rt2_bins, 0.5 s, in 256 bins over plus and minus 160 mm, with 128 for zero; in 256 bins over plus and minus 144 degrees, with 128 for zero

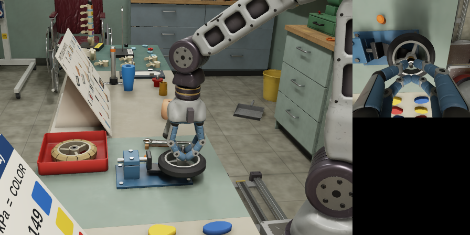R 613 -208 88, 0 0 -100, -100 2 0, 8, tips 18 -12 146, 18 12 146, -18 5 144, -18 -6 144. Camera 805 630 551, -18 -90 -39, -98 18 4

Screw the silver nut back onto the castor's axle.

0 132 127 128 128 128 115 255 127 119 133 128 143 135 128 138 133 128 118 134
